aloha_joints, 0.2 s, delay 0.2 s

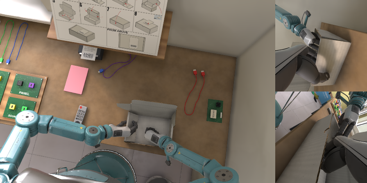R joints -64 113 18 123 -37 -10 71, 377 -274 16, 37 -7 -93, 19 98 0, 0, tips 11 39 122, 22 45 121, 4 49 125. L joints 63 12 -97 105 5 -41 14, 398 -146 52, 58 -23 -78, 11 97 -20, 27, tips 15 -26 124, 21 -72 126, 4 -66 125. Torso joints 254. Base. Camera 292 -204 1286, 22 3 -98, 14 -99 0
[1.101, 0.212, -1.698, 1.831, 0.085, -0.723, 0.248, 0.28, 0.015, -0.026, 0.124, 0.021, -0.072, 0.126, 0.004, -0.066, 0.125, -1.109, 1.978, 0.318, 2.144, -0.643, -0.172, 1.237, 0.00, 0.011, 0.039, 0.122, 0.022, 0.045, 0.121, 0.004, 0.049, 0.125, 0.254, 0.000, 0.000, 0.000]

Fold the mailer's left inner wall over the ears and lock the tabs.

[1.038, 0.177, -1.709, 1.812, -0.048, -0.837, 0.241, 0.04, 0.016, -0.035, 0.122, 0.021, -0.064, 0.124, 0.004, -0.060, 0.124, -1.165, 1.966, 0.358, 2.116, -0.664, -0.161, 1.241, 0.00, 0.012, 0.041, 0.121, 0.024, 0.056, 0.126, 0.004, 0.049, 0.125, 0.253, 0.000, 0.000, 0.000]
